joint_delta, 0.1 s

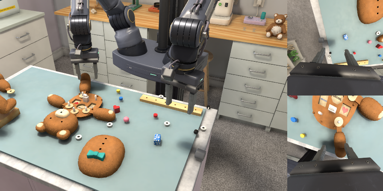R joints -9 34 9 104 -31 53 1, 445 -119 87, 0 0 -100, 59 -81 0, 60. L joints 5 35 -8 64 -15 77 -15, 557 360 184, 0 0 -100, -11 -99 0, 63. Torso joints 524. Base. Camera 1127 583 625, -71 -43 -56, -52 85 0

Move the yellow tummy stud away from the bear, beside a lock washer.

R428522506509503496584500 L500500500499500500500500 B500500500
